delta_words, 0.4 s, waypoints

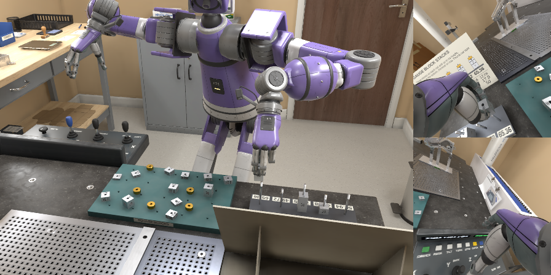R -409 422 1243, 0 100 0, -73 0 -68, 96, tips 15 -12 123, 21 106 124, 4 106 125, -13 107 122. L 130 545 822, 0 100 -1, 16 1 99, 19, tips 14 -28 124, 24 -62 126, 6 -63 125, -10 -42 56. Camera 695, -1 48 87, 100 1 0

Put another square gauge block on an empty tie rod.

R right 0 tipaway 0 L right 9 down 2 away 2 cw 2 close 15t502486496i499508498m501505498r500500500
